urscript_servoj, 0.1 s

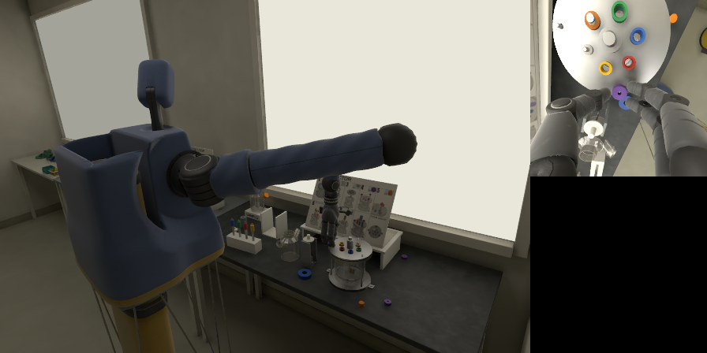R joints 108 51 -123 122 -69 0 -42, 620 -306 191, 0 0 -100, -94 -35 0, 25, tips 0 -24 176, 15 23 178, -15 23 178. Torso joints 807. Base. Camera -448 -1109 954, 63 71 -33, 73 -68 -6
servoj([1.8827, 0.8965, -2.1397, 2.1365, -1.2014, -0.0067, -0.7411])
rq_move(213)
set_thumb([0.000, -0.024, 0.176])
set_index([0.015, 0.023, 0.178])
set_middle([-0.015, 0.023, 0.178])
set_torso([0.807])
set_base([0.000, 0.000, 0.0000])

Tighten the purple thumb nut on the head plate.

servoj([1.9034, 0.8864, -2.1662, 2.1398, -1.1847, -0.0009, -1.1478])
set_index([0.015, 0.023, 0.179])
set_base([0.000, 0.000, 0.0002])
